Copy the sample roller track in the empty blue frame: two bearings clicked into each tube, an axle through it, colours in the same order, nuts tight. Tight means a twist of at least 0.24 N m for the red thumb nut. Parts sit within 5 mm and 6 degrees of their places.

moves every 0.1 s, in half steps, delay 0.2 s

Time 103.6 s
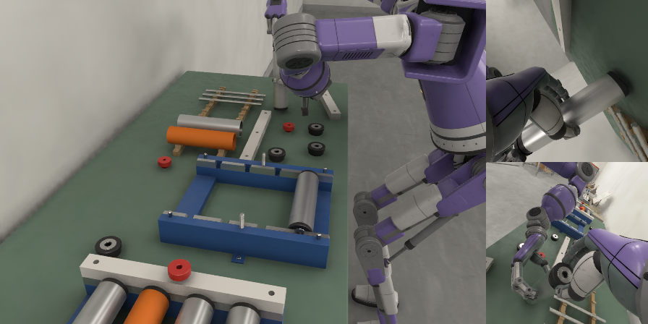C531 R531585573505598483479485404040t515519624i524575625m506574625r490543555e594544641 L534613568426515565433490427042t515483624i521427626m504426626r488427621e531557463

R502510499
R501510497
R499508498
hold
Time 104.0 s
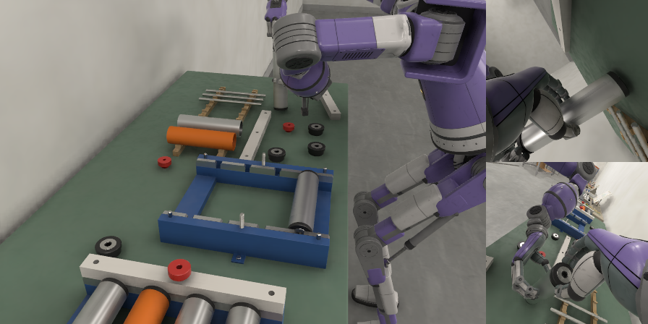C531 R531587573506598483478485404040t516519624i524575625m506574625r490543555e594545641 L534613568426515565433490427042t515483624i521427626m504426626r488427621e531557463

hold
R502510499t502531491i498483497m500486496r500500501
R501516497t504541484i498478494m499481493
R501522497t504542484i498477494
R502526499t504542484i497476494m499480493
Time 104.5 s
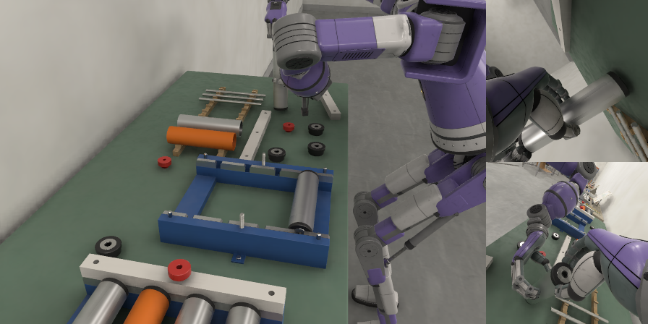C531 R531588572505598483478484404040t516520624i523574625m506574625r490543556e594545641 L534613567426515565433490426042t515483624i521427626m504427625r488427621e531557463

R502528499i497477494r500500499
R502530499i498477494
hold
hold
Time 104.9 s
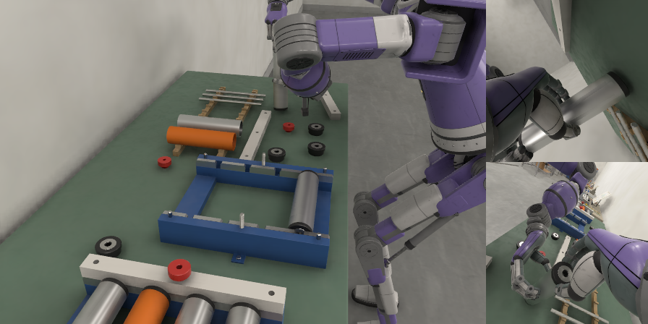C531 R531588572504598483478484404039t516520624i523575625m506573624r490543556e594546641 L534613567426515565433490426042t516484625i521427625m504427625r488427621e531557463

R501518502
R502508504
R502500504
R500494504
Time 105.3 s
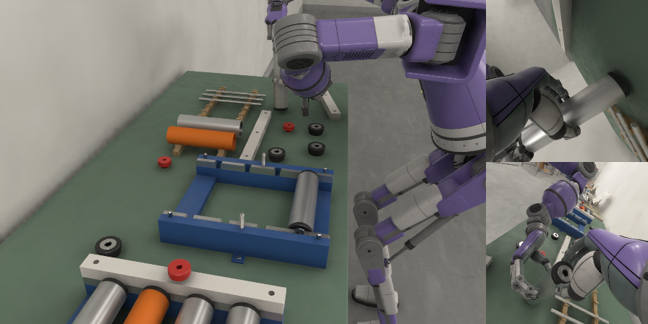C531 R531588572505598483478484404039t516520624i524575625m506573624r490543555e594546641 L534613567426515565433490426042t516484625i521427625m504427625r488427621e531557463

R499490503 Lt498475494i500513497r501504499
R498488501 L500500500
R500490500
hold
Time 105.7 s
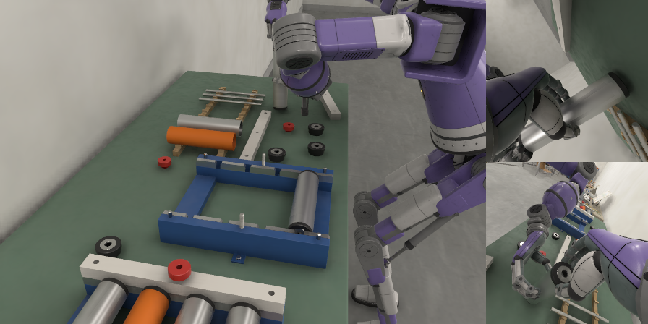C531 R531587573506598483478485404039t516520624i524574625m506573624r490543555e594545641 L534612568426515565433490426042t515484624i521427625m504427625r488427621e531557463

hold
hold
R500500500 Lt500476495r500503499
R500504500t503533489i498483496m500485495
R500504500t501512498i499494499m500495499
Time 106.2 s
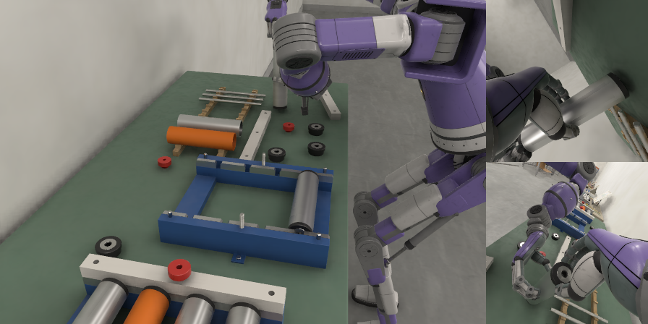C531 R531587573505598483478485404039t516520624i524574625m506573624r490543555e594545641 L534612568426514565433490426042t514484624i521427625m503427625r488427621e531557463

Rt500499500i500501500m500501500
Rt500499500i500501500m500501500
Rt500499500i500502500m500502500
Rt500499500i500502500m500502500
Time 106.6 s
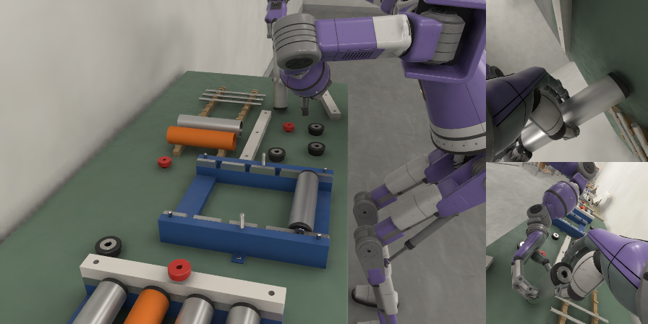C531 R531587573505598483478485404043t516517625i524575625m506574625r490543555e594545641 L534613568426515565433490426042t514484624i521427625m504427625r488427621e531557463

Rt500495499i500506500m500505500r500499502
Rt499493499i500507500m500507500r500499505
Rt499496500i500504500m500504500r500497506 Lt501475495
Ri499500500r500498506
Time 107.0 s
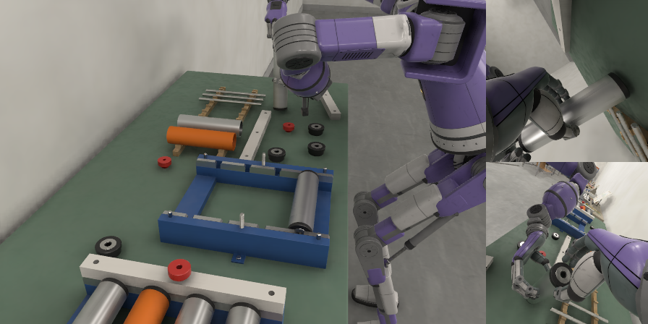C531 R531587573505598483478485404050t516514624i524580625m506578625r490542557e594545641 L534613568426515565433490427042t514484624i522427625m504427625r488427621e531557463

R500498500t500505500i499497500m501497500r500499506
R496482506t500511500i500491500m501492500
R488466514497502503500t500513500i500488500m500489500 L500496500
R470458532493506509500t500511500i500488500m500489500 L500478500
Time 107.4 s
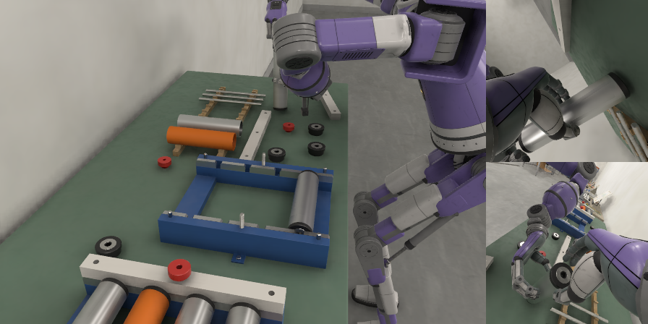C531 R531587573506598483479485404052t515513624i524580625m506579625r490540565e594545641 L534613568426515565433490427042t515484625i522427625m504427625r488427621e531557463

R451460549490508513500t500499500i500499500m499500500 L495460498498498496500
R435468562488510518500t501509498i499495499m500495499r500500499 L477458492492494482500
R423482565487512521500t499500500i500497500m500498500r500500501e490506496 L460470487486488467500
R416498568489512520500t500503500i500496500m500496500 L453484485484484461500
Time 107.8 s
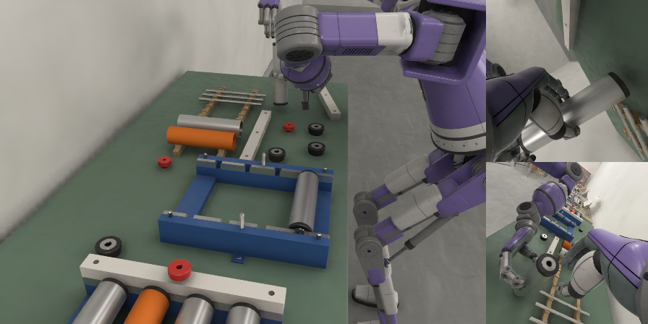C531 R521577582495597476475476406031t515524624i524570625m506570625r490540566e594545641 L532607567426521564434492425042t515483625i522427625m504427625r488427621e532549461

R417514561492510516500i500501500m500500501r500500501 L458498487485486465500
R421540550498508512500t501517496i499493498m500493498r500500498 L462502488488488471500
R429564532507506506500t500500501i500499500m500499500r500500499 L472502490491492478500
R449586508514500498500t500504499i500498500m500497499 L485502495495496487500
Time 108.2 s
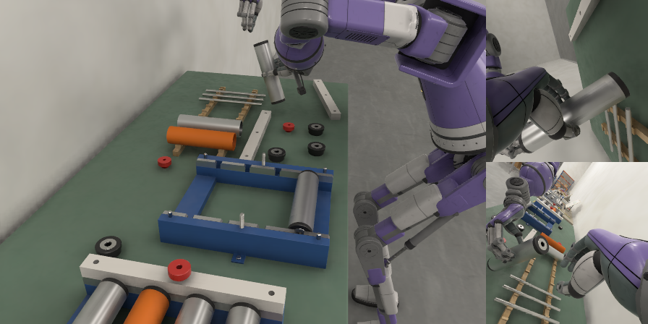C531 R505578595482594471472467410025t515527624i523567625m506567625r490540567e590547639 L524606564428545553440499420042t515483625i522427625m504427625r488427621e533540460

R469600487520496491500t499493502i501502501m500502501r500500501
R486604473525492487500 L500498500
R499598466524490485500
R504588464522490486500i500501500
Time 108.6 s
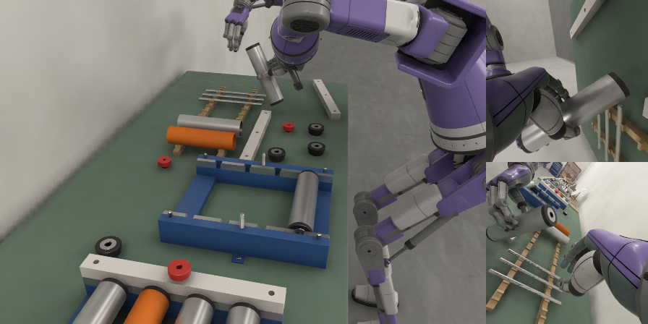C531 R495600595487598483473481406020t515529624i524565625m506564625r490540566e577554630 L521607563431552550442501418042t515483625i522427625m504427625r488427621e534537459

R508576466521492487500
R508556473515494489500
R507542480511494491500
R504524490
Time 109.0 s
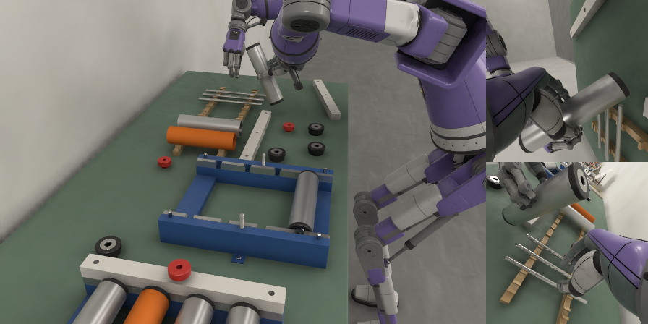C531 R496616589497600496477496403022t515528624i524565625m506565625r490540566e572557625 L521607563431552550442501418042t515483625i522427625m504427625r488427621e534537459

hold
hold
hold
hold
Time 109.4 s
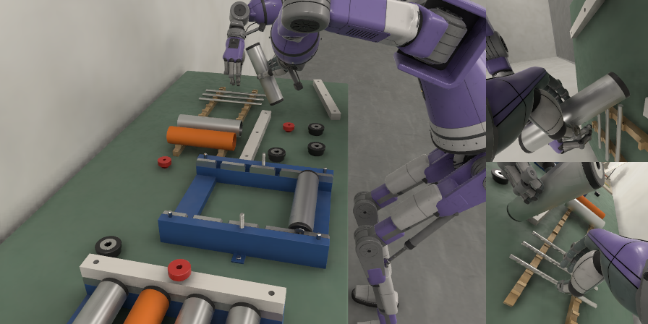C531 R497620587500600500479500402022t515528625i524565625m506565625r490540566e569558623 L521607563431552550442501418042t515483625i522427625m504427625r488427621e534537459

hold
R500508500
R500520500
R499528498e496508495
R500532500
R500532500
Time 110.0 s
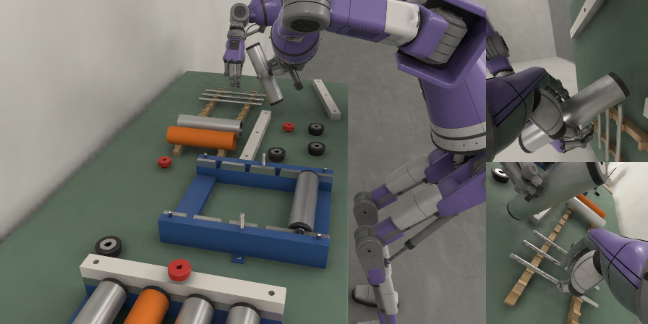C531 R497623587500600500479500402022t515528625i524565625m506565625r490540566e569560622 L521607563431552550442501418042t515483625i522427625m504427625r488427621e534537459

R500528500t500504500i500498500m500498500
R500522500t501504499i500499500m500499500
R500516500t501508498i499497499m500497499r500500498
R500510500t501500500i500499500m500501500r500501500
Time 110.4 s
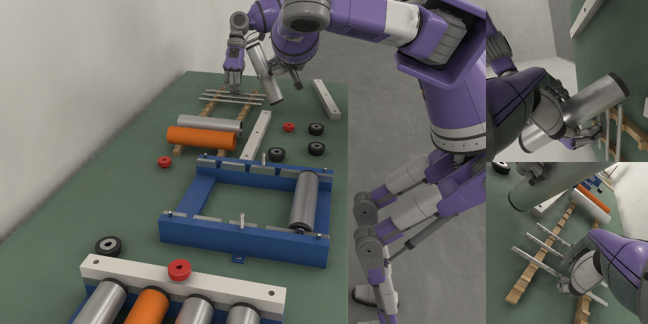C531 R497629587500600500479500402021t515529625i524565625m506565625r490540566e568562622 L521607563431552550442501418042t515483625i522427625m504427625r488427621e534537459

Rt500504500i500498500m500498500r500500499
Rt500508498i500497499m500497499r500500498
Rt501513496i499494498m500494498r500500497
Rr500500497
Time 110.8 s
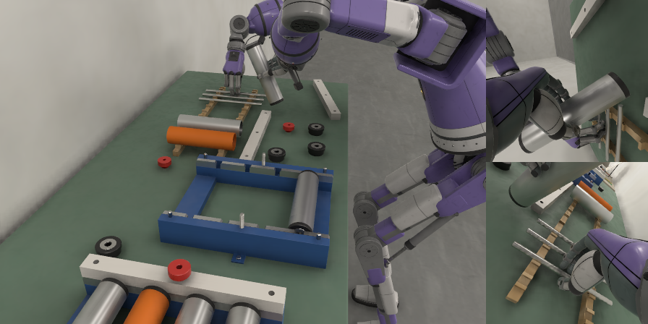C531 R497631587500600500479500402013t516534624i524563625m506562625r490540565e568563621 L521607563431552550442501418042t515483625i522427625m504427625r488427621e534537459

Rt499495502i501500502m500502502r500500503
Rt500499500i500503501m500501501r500500503
Rt500506498i500501500m500499500r500501500
Rt501513495i499497498m500495497r500500497
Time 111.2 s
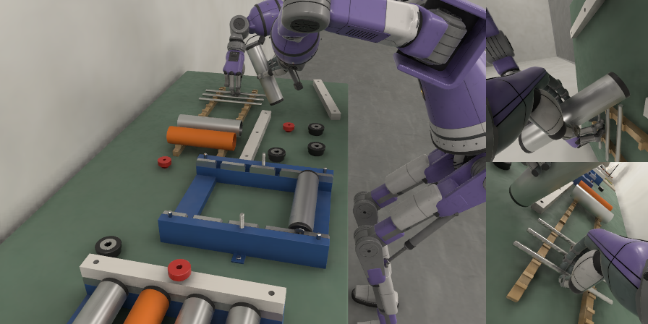C531 R497631587500600500479500402010t515536624i524560625m506560625r490540564e568563621 L521607563431552550442501418042t515483625i522427625m504427625r488427621e534537459

Rt501512496m500496498r500500497
Ri500496499m500496498r500500497
Rr500500497
hold
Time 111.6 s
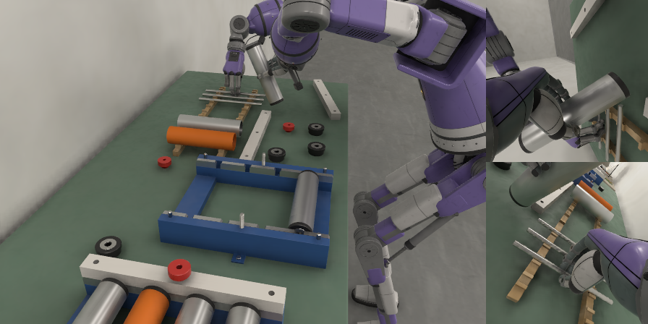C531 R497632588500600500479500402006t515538623i523559624m506559624r490541562e568564621 L521607563431552550442501418042t515483625i522427625m504427625r488427621e534537459

Rr500501497
Rt501511497m499496499
Rr500501497
Rr500501498 L495500498498498496500
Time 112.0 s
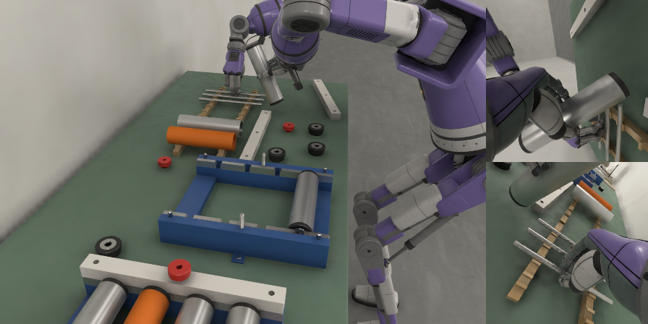C531 R497632588500600500479500402006t515538623i523559624m507559624r490541558e568564621 L521607563431552550442501418042t515483625i522427625m504427625r488427621e534537459

Rt501512496m500495498 L480502493493494483500
Rr500501499 L465504489486490471500e509460520
L451504486481486460500e511450530
L441504484480482452500e509460531
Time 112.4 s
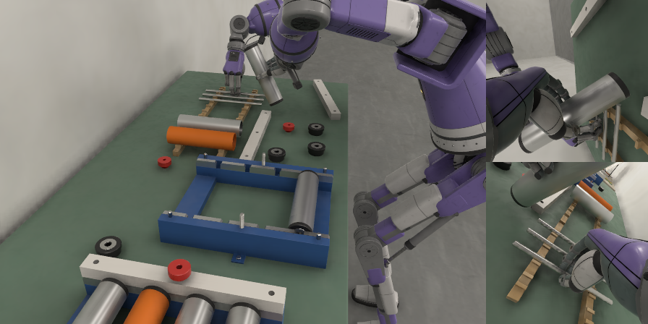C531 R497631588500600500479500402006t515538623i523559624m506558624r490543556e568563621 L518608562434560546445503417042t515483625i522427625m504427625r488427621e535533461

L436504482479480450500t501475495i499513497r499502500
L433506480476480449500
L437504483476480449500e486528528
L435504484477480451500e482544529
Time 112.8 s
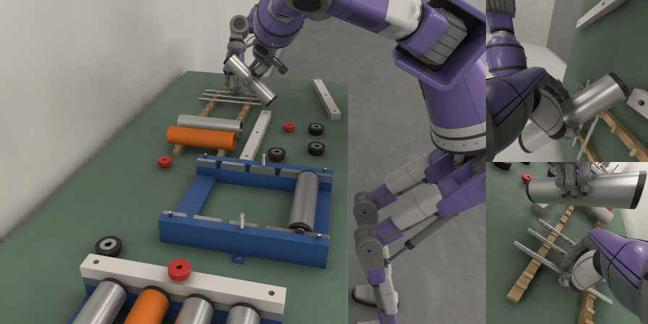C531 R497631588500600500479500402006t515538623i523559624m506558624r490543556e568563621 L508610558452583529456506410042t515483625i522427625m504427625r488427621e536528465

L431506479477480451500e479562537
R501490497 L440516482481482454500e479574548
R501472497500502500500 L454542485483486466500e485582547
R509452490499506498500i499496499 L473560492490492481500e490580539
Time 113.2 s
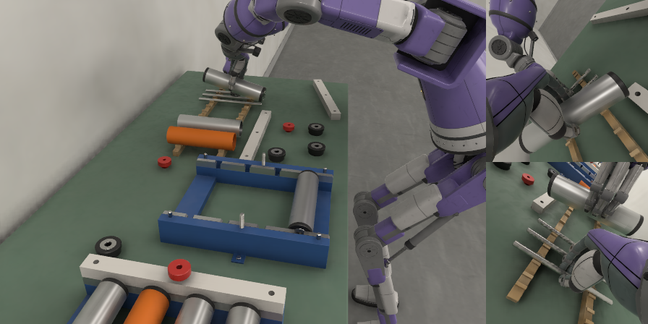C531 R497631588500600500479500402006t515538623i523559624m506558624r490543556e568563621 L495612554484598508471504404042t515483625i521427625m504427625r487426621e532537472

R530438472496512495500 L487558495e494566518
R550440455494520492500m500494498 L497544499500498500500
R566450440492524490500 L499526498
R576466429491524489500 L500512500
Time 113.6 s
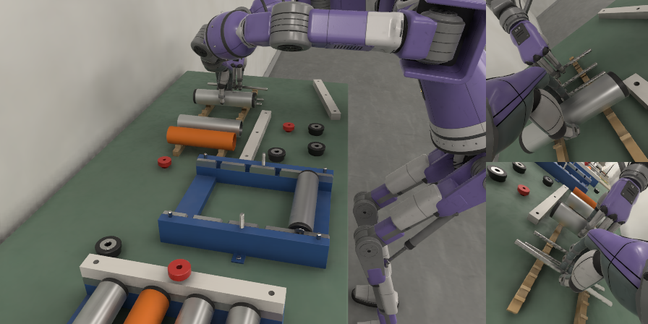C531 R500623584502600499475499403006t515539623i523559624m506559624r490543556e571558625 L489623551502600499478500402042t515483625i521427625m504427625r487426621e530554480

R580474423491522489500 L500506500
R583480419494516492500
R582490417496508495500
R579502419500498500500e500466494
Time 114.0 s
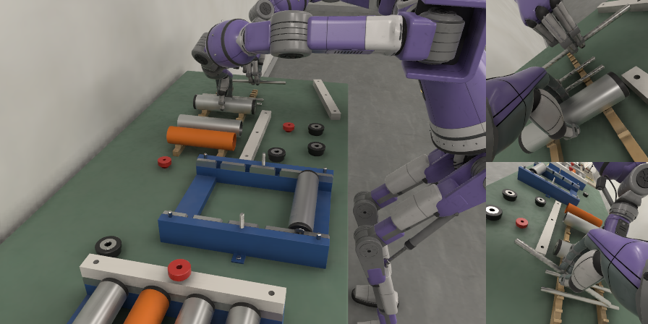C531 R518614567509599492456497410006t515539623i523559624m507559625r490543556e581547633 L488627551502600500479500402042t515483625i521427625m504427625r487426621e530557480

R578514417504486505500e479466476 Lt500475495m501507498r501503499
R572528420507476510500e466472465
R557540435507470512500e459484459
R543548452507470512500e459496459
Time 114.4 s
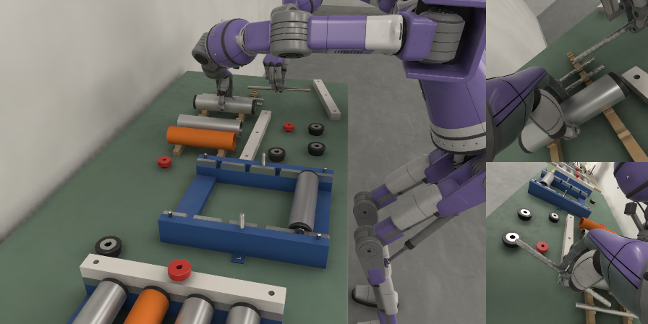C531 R535615548507600494461497408006t515539623i523559624m507559625r490543556e578540629 L488627551501600500479500402042t515483625i521427625m504427625r487427621e530557480

R522546471506480508500e467506468
R510536487502490504500e478512479
R505520496e490508491 Le499506498
R502506499500498500500e496504495
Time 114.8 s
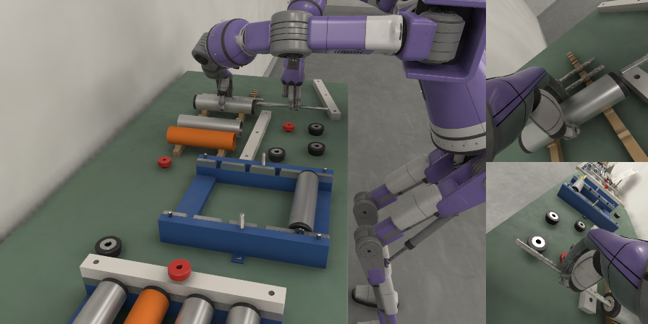C531 R543625539500600500478500402006t516539623i523559624m507559625r490543556e570540622 L488627551501600500479500402042t515483625i521427625m504427625r488427621e530557480

R502500499e500502500
Re499500498
hold
hold
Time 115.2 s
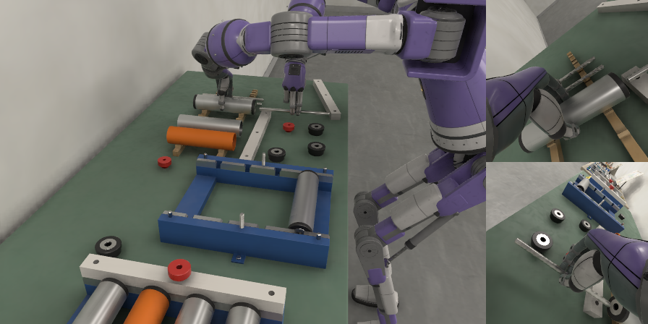C531 R543627539500600500480500402006t515539623i523559624m507559625r490543556e570541622 L488627551501600500479500402042t515484625i521427625m504427625r488426621e530557480

hold
R494498502501498502500
R491498504502496504500
R491500504500496504500
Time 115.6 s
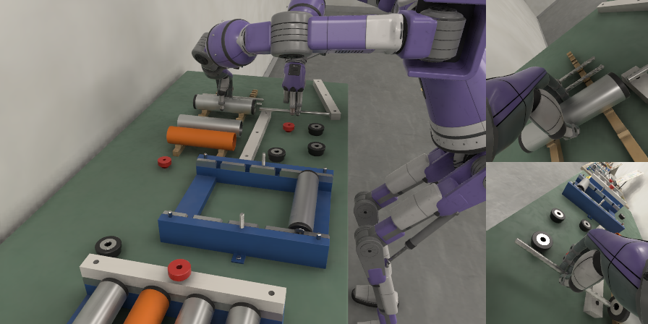C531 R543627539500600500480500402006t516539623i523559624m507559625r490543556e570541622 L488627551501600500479500402042t515484625i521427625m504427625r488426621e530557480

R493500503
R493500503501498502500
R492500501
R492500501
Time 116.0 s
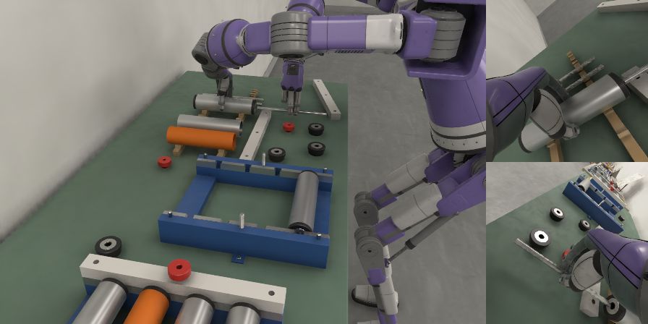C531 R541627540498600500482500402006t516539623i523559624m507559625r490543556e570542622 L488627551501600500479500402042t515484625i521427625m504427625r488426621e530557480

R494498500
R494498500i499495499m499493497
R492500501
R494500502
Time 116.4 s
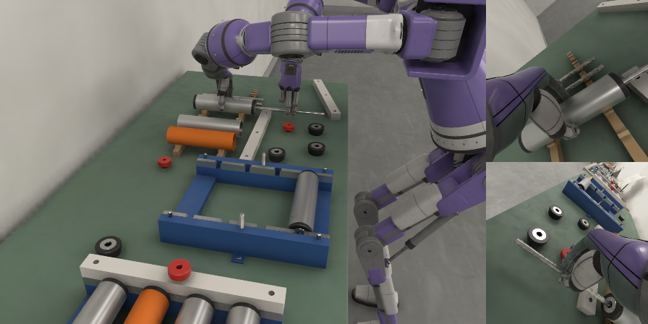C531 R539627540497600501483500401006t516539623i523559624m507559625r490543556e570542622 L488627551501600500479500402042t515484625i521427625m504427625r488426621e530557480

hold
hold
hold
R492498501
